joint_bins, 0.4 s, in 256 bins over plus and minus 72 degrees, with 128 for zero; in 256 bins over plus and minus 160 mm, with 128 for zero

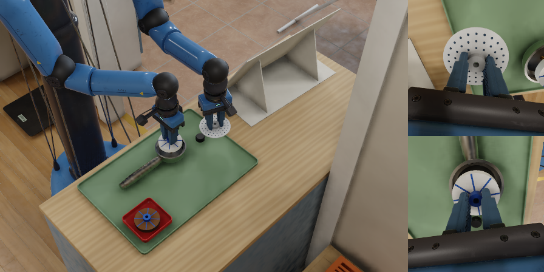R joints -34 14 84 0 -98 -57, 447 30 87, 0 0 -100, -100 -1 0, 21. L joints -6 11 88 0 -100 164, 504 170 90, 0 0 -100, -38 -92 0, 26. Torso joints 831. Base. Camera 1335 -650 1379, -48 44 -76, 69 73 -1

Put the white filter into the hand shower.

128 128 118 128 138 128 0 128 128 128 128 128 128 0 128 128 128 128
